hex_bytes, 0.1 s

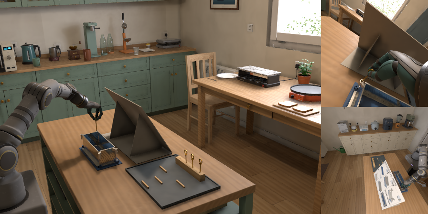R -347 568 1586, 1 97 26, 92 -11 38, 1, tips 13 31 104, 18 43 106, 3 45 105. Base. Camera 716, -1 31 95, 100 4 0

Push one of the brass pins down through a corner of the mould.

7E27F2883800800800FFF800800800800800800800800800800800800
